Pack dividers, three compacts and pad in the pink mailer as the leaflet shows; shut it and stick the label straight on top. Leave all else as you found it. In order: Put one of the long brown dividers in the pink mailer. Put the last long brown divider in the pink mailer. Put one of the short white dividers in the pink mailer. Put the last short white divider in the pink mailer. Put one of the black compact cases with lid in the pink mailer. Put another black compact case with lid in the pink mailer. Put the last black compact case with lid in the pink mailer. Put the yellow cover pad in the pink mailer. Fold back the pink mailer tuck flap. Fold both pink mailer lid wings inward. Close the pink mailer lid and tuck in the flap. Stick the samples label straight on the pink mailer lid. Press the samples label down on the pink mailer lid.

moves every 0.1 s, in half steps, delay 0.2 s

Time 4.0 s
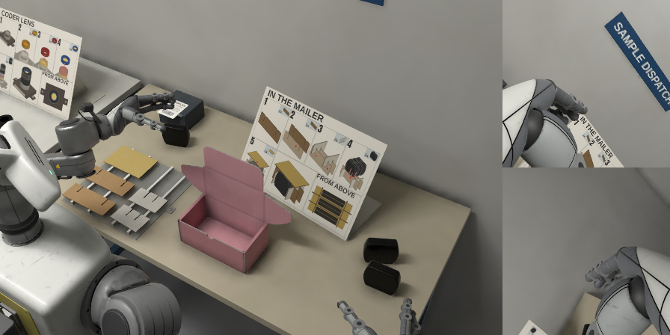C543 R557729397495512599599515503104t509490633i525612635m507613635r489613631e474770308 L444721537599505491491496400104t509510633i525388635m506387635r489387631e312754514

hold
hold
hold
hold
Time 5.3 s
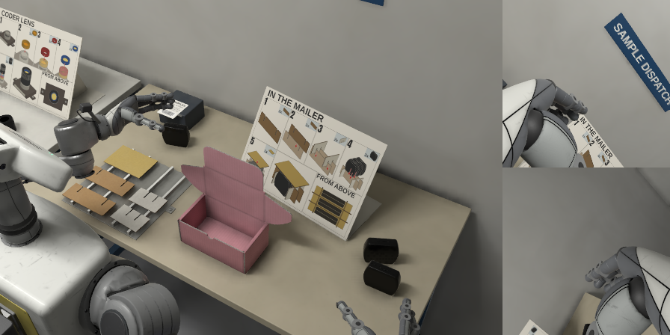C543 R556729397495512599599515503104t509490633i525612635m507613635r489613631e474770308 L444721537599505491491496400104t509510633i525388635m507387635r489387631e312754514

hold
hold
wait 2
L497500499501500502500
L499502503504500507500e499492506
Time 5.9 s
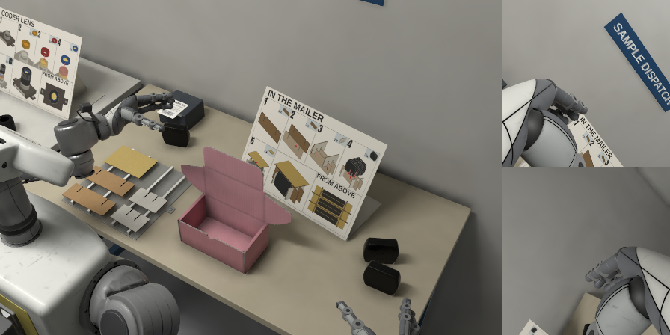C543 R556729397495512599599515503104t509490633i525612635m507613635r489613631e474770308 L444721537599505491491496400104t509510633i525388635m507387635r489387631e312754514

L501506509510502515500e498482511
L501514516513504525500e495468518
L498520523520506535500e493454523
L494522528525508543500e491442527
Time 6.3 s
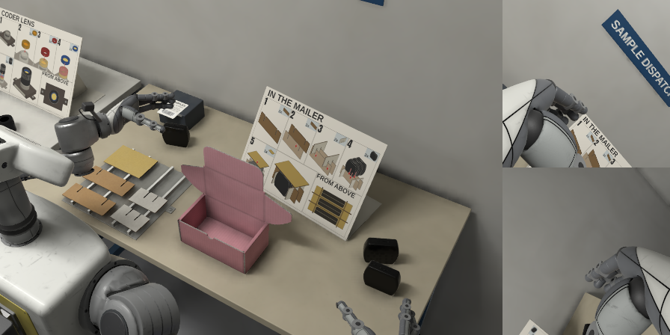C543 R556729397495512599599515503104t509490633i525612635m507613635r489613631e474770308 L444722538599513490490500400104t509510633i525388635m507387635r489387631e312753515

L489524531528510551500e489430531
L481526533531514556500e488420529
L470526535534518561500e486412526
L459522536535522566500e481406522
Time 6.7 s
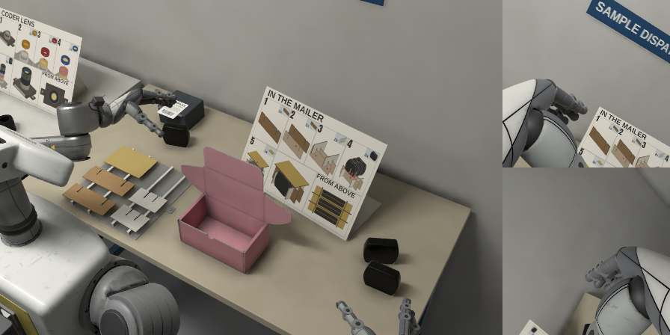C543 R556729397495512599599515503104t509490633i525612635m507613635r489613631e474770308 L443729544589545489482513403104t509510633i525388635m507387635r489387631e310742520

L448518531533526567500e480400517
L439510527529530564500e478400510
L431502523527532561500e478404502
L427494516524534556500e482412497
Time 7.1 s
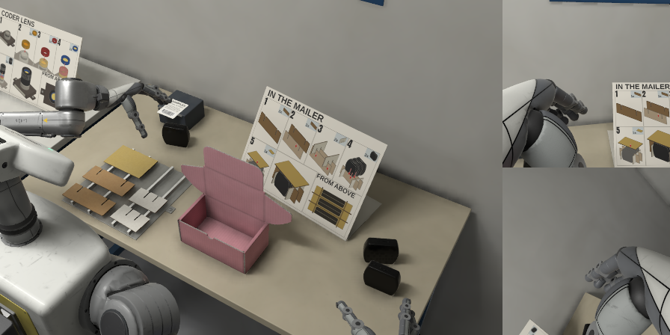C543 R556729397495512599599515503104t509490633i525612635m507613635r489613631e473770308 L433736551558581492457522412104t509510633i525388635m507387635r489387631e306723524

L427490509518534550500e479420492
L431484504514534544500
L440484498511532536500
L447482496508528528500
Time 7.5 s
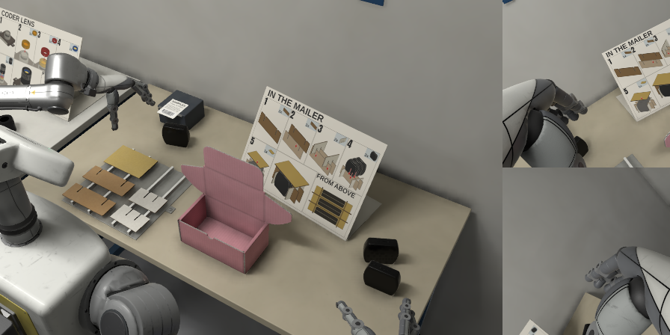C543 R556729397495512599599515503104t509490633i525612635m507613635r489613631e474770308 L417736555521598497431513429104t509510633i525388635m506387635r489387631e301705524

L459484495504522521500
L471488495502516515500
L483492496501510509500
L492496498
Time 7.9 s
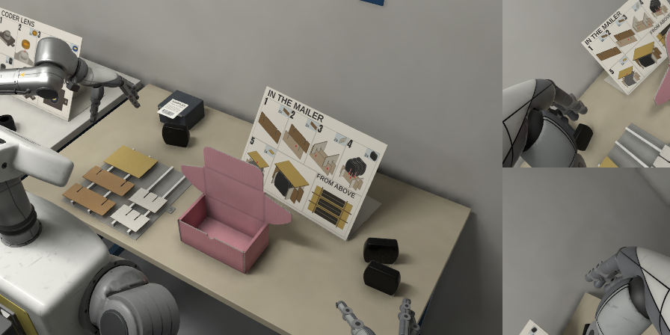C543 R556729397495512599599515503104t509490633i525612635m507613635r489613631e474771308 L406733555502600500417502444104t509510633i525388635m507387635r489387631e298694520

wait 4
L498498497
L498496497
L498496497
L498498497
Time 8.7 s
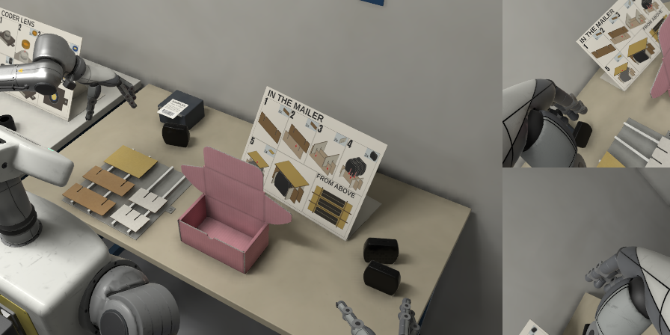C543 R556729397495512599599515503104t509490633i525612635m507613635r489613631e474770308 L405732554500600500416500446104t509510633i525388635m507387635r489387631e297693520

hold
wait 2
R497496502502498499500
R492488510504494500500
R483478522507488500500e518494503
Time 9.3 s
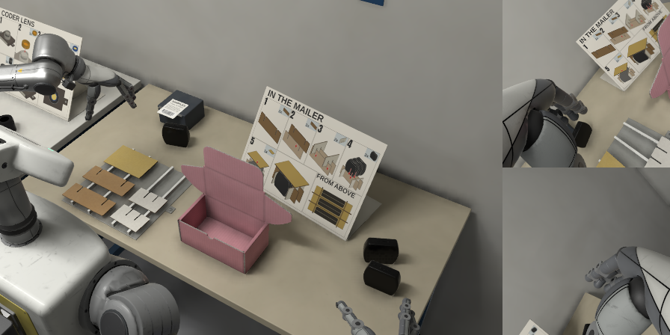C543 R556729397495512599599515503104t509490633i525612635m507613635r489613631e474770308 L404732554500600500416500446104t509510633i525388635m507387635r489387631e297692520

R475466535511482502500e529490501
R467454545515476502500e538488504
R458442553518468503500e549488509
R450432558522462505500e557484511
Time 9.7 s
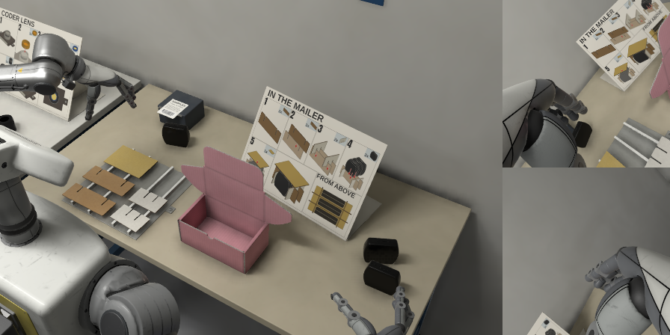C543 R553724401487507599598515511104t509490633i525612635m507613635r489613631e477770309 L404732554500600500416500446104t509510633i525388635m507387635r489387631e297692520

R442424558524458508500e564482514
R436416555526454512500e568480518
R431410551527450513500e575474521
R429406545526446519500e579466523
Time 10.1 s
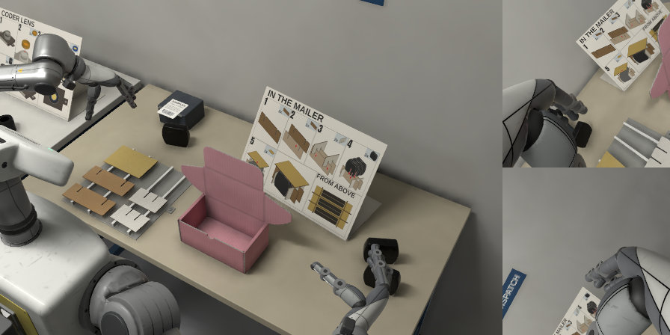C543 R542711413463492592591515538104t509490633i525612635m507613635r489613631e488766311 L404732554500600500416500446104t509510633i525388635m507387635r489387631e297692520

R430402540524444523500e581460527
R434400535523444528500e582452531
R441402530519444533500e583446533
R453404530512444537500e582440535
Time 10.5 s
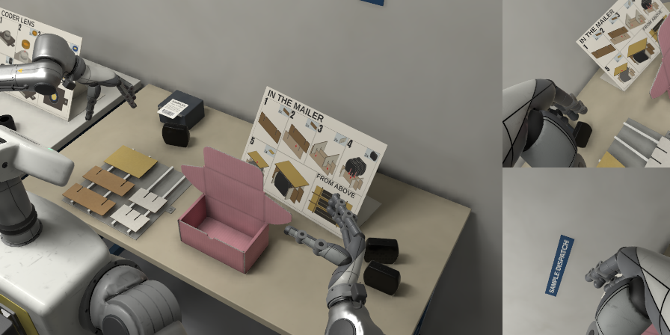C543 R527690422434471569568515572104t509490633i525612635m507613635r489613631e505759315 L404732554500600500416500446104t509510633i525388635m507387635r489387631e297692520

R467408533507446541500e579428535
R478412540501450547500e573422536
R488422548494454549500e566416533
R493434556486458552500e559408533
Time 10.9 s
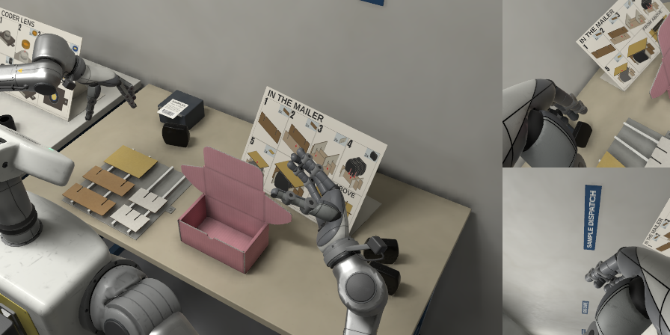C543 R516670428423447536529520593104t509490633i525612635m507613635r489613631e522745322 L404732554500600500416500446104t509510633i525388635m507387635r489387631e297692520

R497448562477458553500e551404531
R494460561471454554500e543398530
R498472560468454554500e534392528
R507482560466462555500e526386522
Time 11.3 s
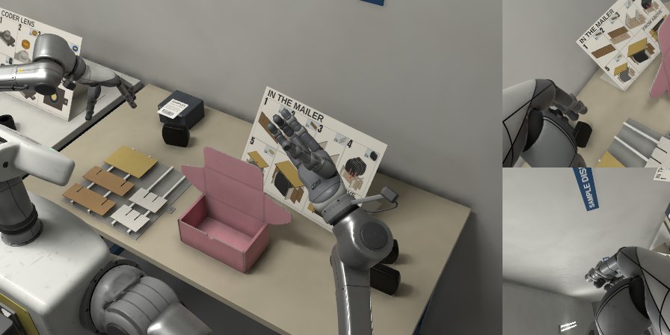C543 R516655439438424518488533594104t509490633i525612635m507613635r489613631e534727328 L404732554500600500416500446104t509510633i525388635m507387635r489387631e297692520

R519488559465470556500e514388515
R529498557465480556500e505394516
R541504552465488553500e498400515
R552512545467496552500e490402511
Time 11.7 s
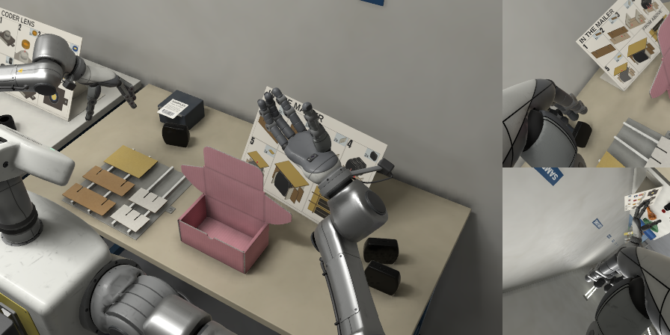C543 R519650452465409523448540576104t509490633i525612635m507613635r489613631e540704333 L404732554500600500416500446104t509510633i525388635m507387635r489387631e297692520

R560518535470502550500e484404508
R563522524472508546500e479412504
R565524513478514543500e475422502
R566526503480518539500
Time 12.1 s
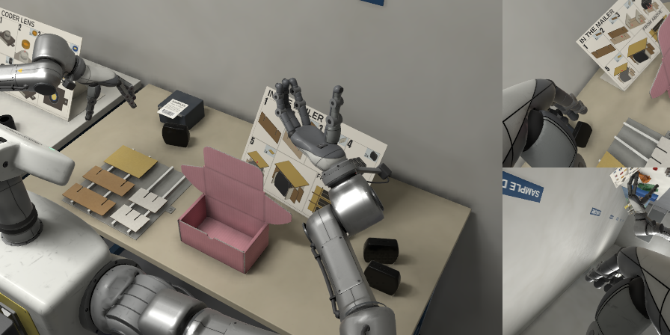C543 R531652463498410543430532564104t509490633i525612635m507613635r489613631e538683335 L404732554500600500416500446104t509510633i525388635m507387635r489387631e297692519

R566522491485520536500
R561522485487520532500e476452496
R554518480489518528500
R546514480492516521500
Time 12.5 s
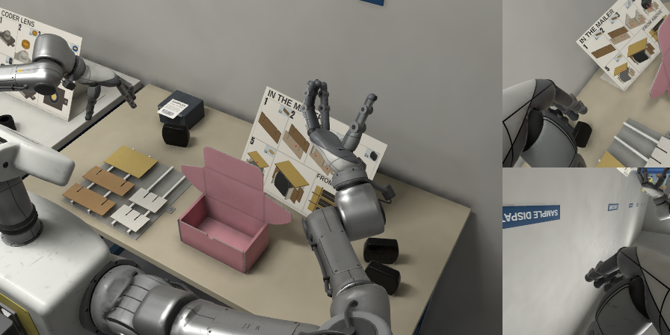C543 R546658465527420554430522568104t509490633i525612635m507613635r489613631e532667336 L404732554500600500416500446104t509510633i525388635m507387635r489387631e297692519

R539512480495516518500
R529510482497512514500
R517506486496508509500
R508502490499506506500
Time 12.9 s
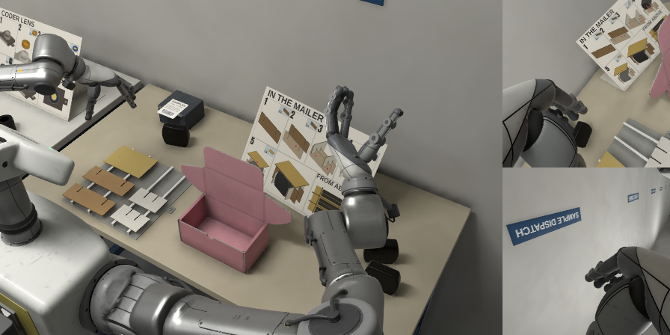C543 R557662462546429554435515575104t509490633i525612635m507613635r489613631e527659335 L404732554500600500416500446104t509510633i525388635m507387635r489387631e297692519

R501498494
hold
hold
hold
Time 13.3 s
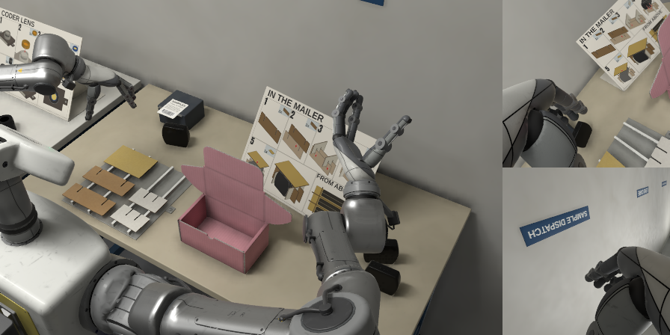C543 R560663460551432553438513577104t509490633i525612635m507613635r489613631e526656335 L404732554500600500416500446104t509510633i525388635m507387635r489387631e297692519

hold
hold
R496496493
hold
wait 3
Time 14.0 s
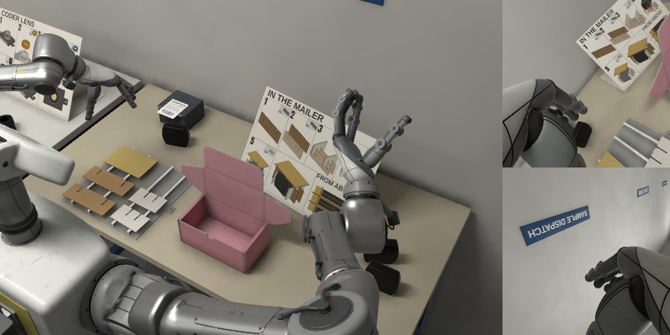C543 R560663460551432553438513577104t509490633i525612635m507613635r489613631e525655335 L404732554500600500416500446104t509510633i525388635m507387635r489387631e297692519

hold
R498502501499498503500
R497508507495494508500e510516496
R496518512489488516500e510518496
R495526518485484524500e510520496
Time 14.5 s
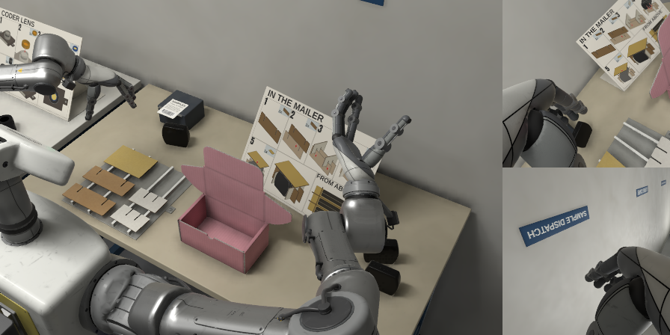C543 R560664460552433554437512577104t509490633i525612635m507613635r489613631e525656335 L404732554500600500416500446104t509510633i525388635m507387635r489387631e297692519

R493538523480480532500e513522499
R491548527475478539500e516526499
R489558531469476548500e517528496
R486566530465478556500e519532500
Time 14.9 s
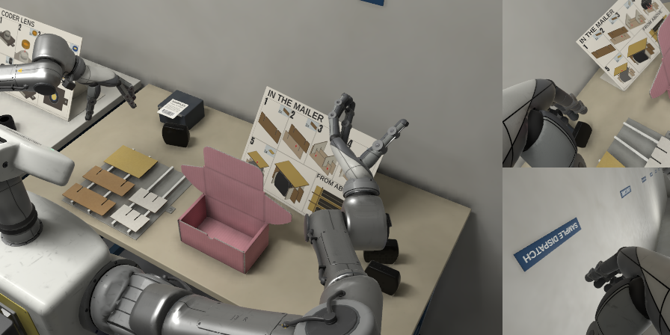C543 R559671466556451567426508567104t509490633i525612635m507613635r489613631e527659334 L404732554500600500416500446104t509510633i525388635m507387635r489387631e297692519

R486574526461480561500e520534501
R484580520457484566500e522536505
R483584514452492569500
R483586506449498573500
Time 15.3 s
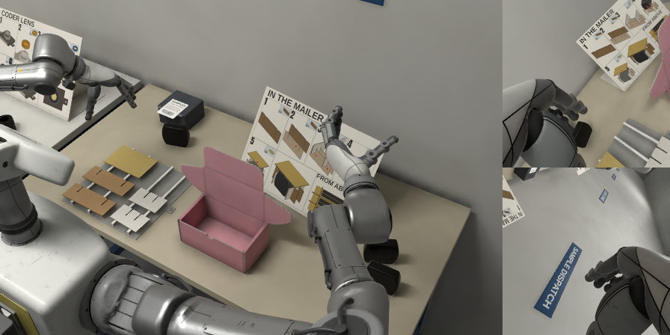C543 R557688473556494583417491555104t509490633i525612635m506613635r489613631e530665334 L404732554500600500416500446104t509510633i525388635m507387635r489387631e297692519

R483584499448506574500
R485578491446514572500
R486572485447522569500
R492566479448530564500e524536523
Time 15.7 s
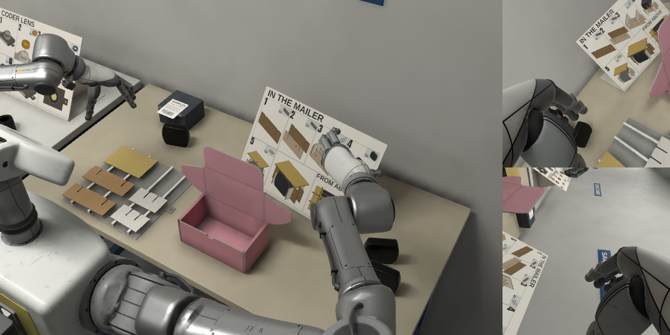C543 R554708474544550574428471563104t509490633i525612635m506613635r489613631e534672336 L404732554500600500416500446104t509510633i525388635m507387635r489387631e297692519

R495556477452536559500
R497544476455540552500
R498538475458544546500
R499528477463544538500
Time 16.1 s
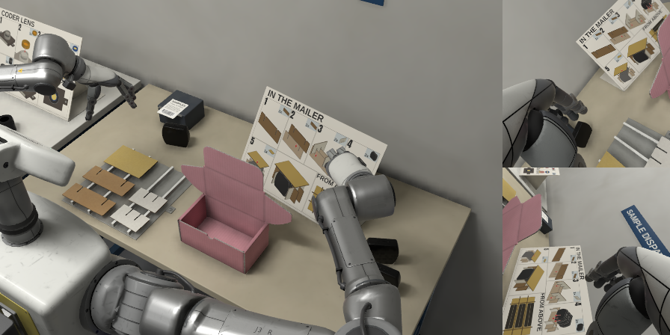C543 R552723468525588541459472587104t509490633i525612635m506613635r489613631e539678339 L404732554500600500416500446104t509510633i525388635m507387635r489387631e297692519

R500522478469542529500
R503516482475538523500
R503510486480534517500
R502506489485528514500
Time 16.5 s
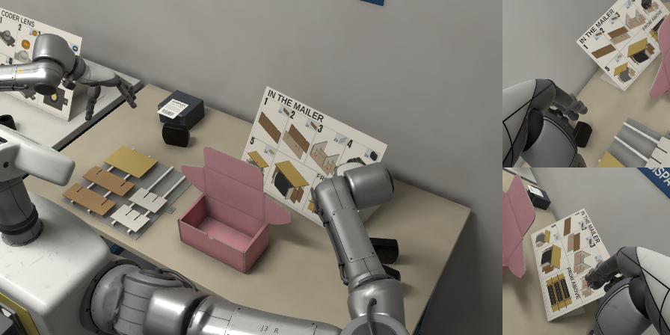C543 R551730463509599511494489599104t509490633i525612635m506613635r489613631e542683344 L404732554500600500416500446104t509510633i525388635m507387635r489387631e297692519

R501504490489520509500
R500502493493510504500
hold
hold
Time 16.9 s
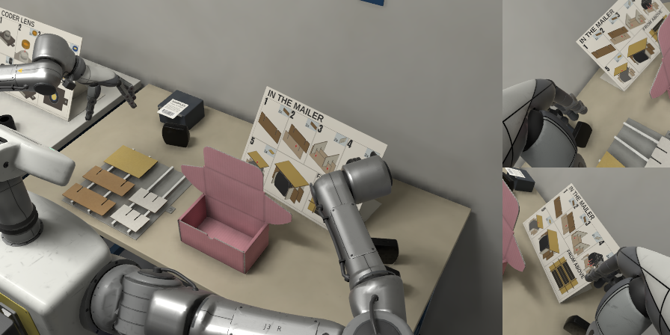C543 R552732460500600501513499599104t509490633i525612635m506613635r489613631e544685346 L404732554500600500416500446104t509510633i525388635m507387635r489387631e297692519

R498498497500500500500
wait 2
R497498499i499500500m500493500r500498500
Ri496500500m499472494r499479500
Ri493500500m499447474r499445485
Ri493500500m500446451r500438458
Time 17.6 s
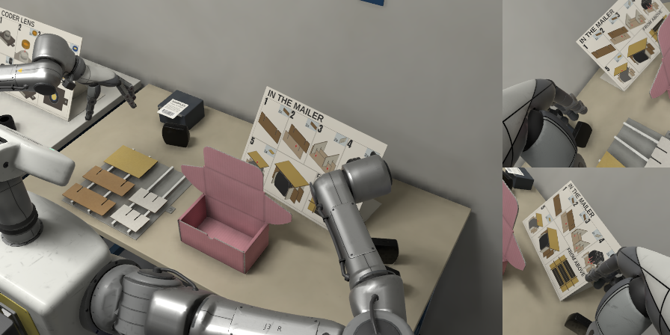C543 R552732460500600500513500599104t509490633i524612635m506607635r489611631e544685347 L404732554500600500416500446104t509510633i525388635m507387635r489387631e297692519

Rm501469459r501459445
Rm501491478r502487459
R499498498m501498492
Rm500499494
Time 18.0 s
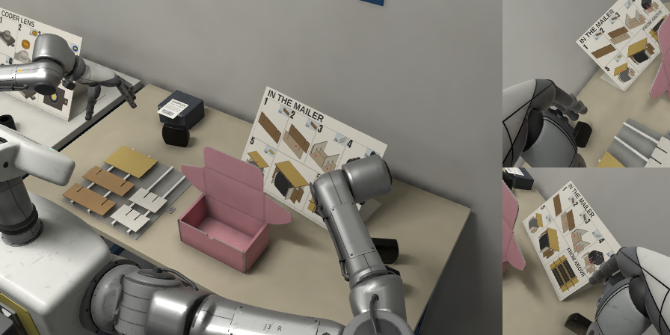C543 R552732460500600500513500599074t509490633i517612634m506548587r488543582e544685347 L404732554500600500416500446104t509510633i525388635m507387635r489387631e297692519

hold
Rr500500499
Lr500509501
Lr499540495
Li501500500r500565467
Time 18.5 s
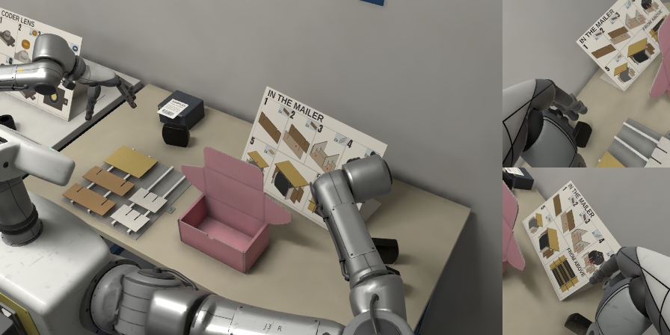C543 R552732460500600500513500599074t509490633i516612634m506547580r490543572e544685347 L404732554500600500416500446104t509510633i525388635m507387635r489387631e297692519

Lr500554446
Lr502524453
Lr501504477
Lr501501493
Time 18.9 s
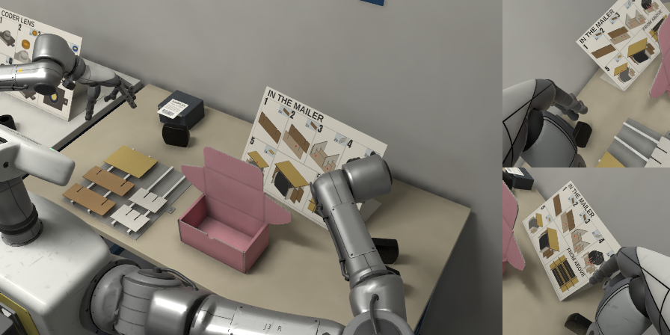C543 R552732460500600500513500599074t509490633i516612634m506547580r490543571e544685347 L404732554500600500416500446104t509510633i526388635m507387635r488453598e297692519

Lr500500495
hold
Lr500499498
hold
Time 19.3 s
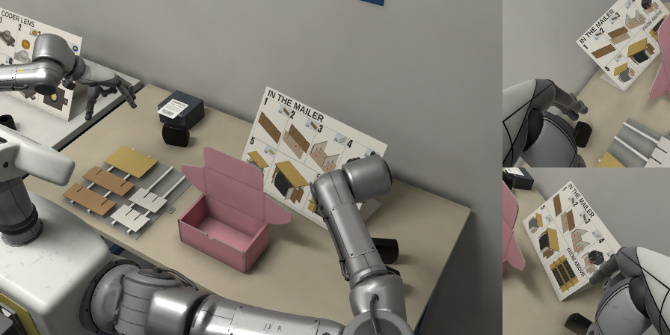C543 R552732460500600500513500599074t509490633i516612634m506547580r490543571e544685347 L404732554500600500416500446104t509510633i526388635m507387635r489458574e297692519

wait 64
R475504509495510503500t501503500i500495501 L490520495500496500500t500497501i500502501m500501500
R449510521489520505500t501506501i500491502 L479544492502492499500t501494501i500505501m500505500
R418516536482530509500t502509501i500489501 L464572492502486499500t501491500i500508500m500508500
R400520545477538512500t502510500i500489500 L456592490500482500500t502490500i500508499m500510500
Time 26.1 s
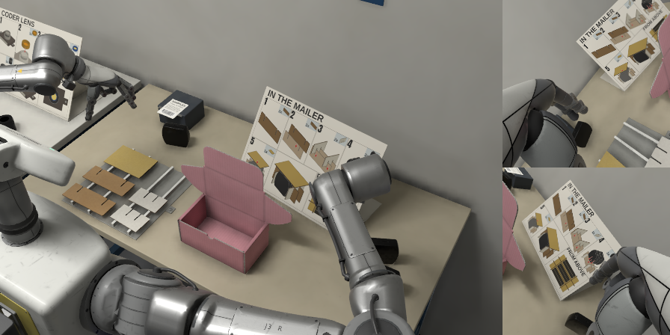C543 R550732461499600499515502599072t509491633i516611634m506547580r490543571e545686348 L404733554500600500416500445104t509509633i526388635m507388635r489457572e296692519

R389522549474544514500t502510500i500490500 L452602488500480500500t502491500i500506499m500510500
R388524551473544513500t502510500i500490500 L452602488500480500500t501496500i500506499m500505500
R388524551473544513500t502510500i500490500 L453602485500482500500t501496500m500505500e474528478
R388524548474544514500t502511500i500489500 L453602485502482499500i500504500m500504500e478530481
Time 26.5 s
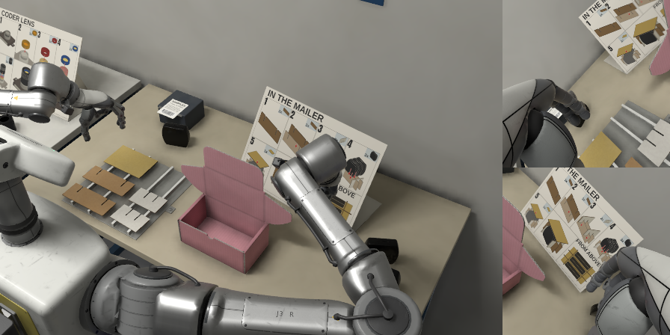C543 R531737469488598485540518590052t511503634i516596635m506547580r490543571e551697368 L396751552500600500423500436082t511497634i526399636m506399635r489457572e290696514

R390524547475544516500t502510500i500489500 L451602484502480499500t500492500i500503500m500505500r500500499e483544480
R390526547477544517500t502510500i500489500 L451602484500480500500t500499500i500501500m500501500r500500499
R392526546481542519500t501508500i500489500e472496613 L454602487500480500500m501500500r499500500
R393524545485542524500t501507500i500494500e470488595 L456596488502482499500r500500501e494542490
